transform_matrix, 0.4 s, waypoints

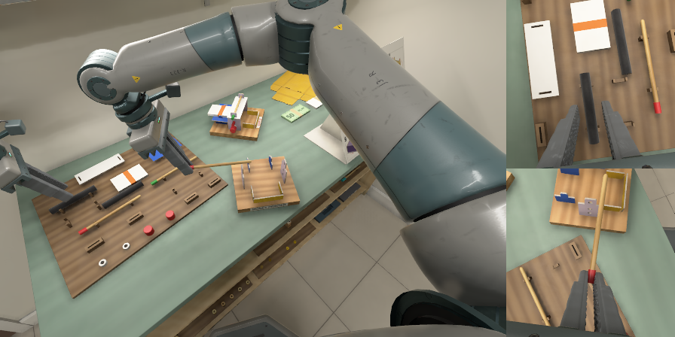R 542 53 137, -3 -31 -95, -100 10 0, 9. L 597 392 71, 12 -22 -97, -86 -50 1, 34. Base. Camera 132 -16 576, 63 -16 -76, -24 -97 0
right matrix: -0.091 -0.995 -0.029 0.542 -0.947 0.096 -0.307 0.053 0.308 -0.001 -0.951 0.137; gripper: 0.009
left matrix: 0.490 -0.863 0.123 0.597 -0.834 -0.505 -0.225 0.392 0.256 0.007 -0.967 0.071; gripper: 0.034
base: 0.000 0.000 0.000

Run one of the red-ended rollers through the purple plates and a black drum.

right matrix: -0.672 -0.708 -0.216 0.532 -0.672 0.706 -0.222 -0.045 0.309 -0.004 -0.951 0.138; gripper: 0.000
left matrix: 0.489 -0.863 0.130 0.599 -0.833 -0.506 -0.224 0.391 0.259 0.001 -0.966 0.063
